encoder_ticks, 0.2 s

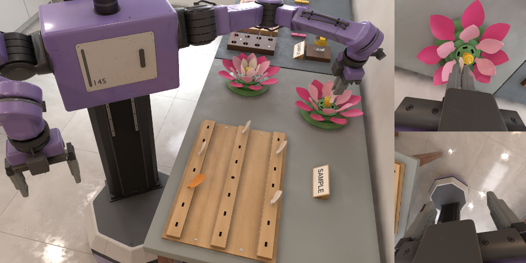R joints 152 48 41 119 -28 -92 77, 421 -212 234, 0 0 -100, 0 -100 0, 94. L joints 114 115 76 98 -51 -139 -70, 258 652 127, -18 5 -98, -95 26 18, 6. Torso joints 699. Base. Camera 958 -93 840, -66 25 -70, 35 94 1
3772,2594,2515,3401,1725,1002,2925,94,3341,3354,2916,3164,1463,472,1251,6,699,0,0,2048

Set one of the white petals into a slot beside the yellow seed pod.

3772,2594,2515,3401,1725,1002,2926,94,3365,3366,2864,3165,1404,528,1209,0,699,0,0,2048
